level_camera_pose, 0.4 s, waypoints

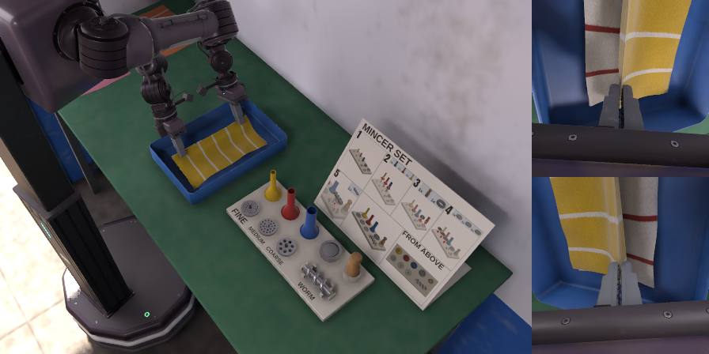R -96 1220 1140, 25 91 -33, -55 42 72, 2. L -270 1220 1009, 25 91 -34, 55 -42 -72, 2. Base. Camera 1267, -1 80 60, 100 1 0
R476805535525591467445542572002 L432805502525591466555458428002 B500500500

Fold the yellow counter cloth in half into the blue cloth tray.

R473809538525591467445542572002 L430809506525591466555458428004
